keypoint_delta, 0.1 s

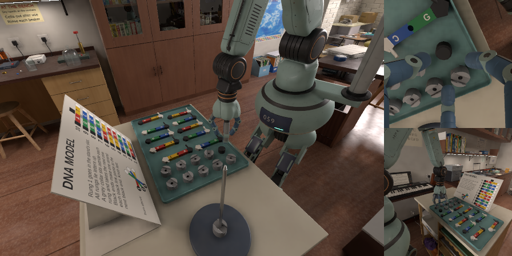R 100 434 534, 0 100 0, 83 0 -56, 44, tips 0 -30 147, 26 15 147, -26 15 146. Base. Camera 520, -3 60 80, 100 5 0

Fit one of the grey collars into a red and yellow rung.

R508510471495500501505500499t500500500i500500499m500500500 B500500500
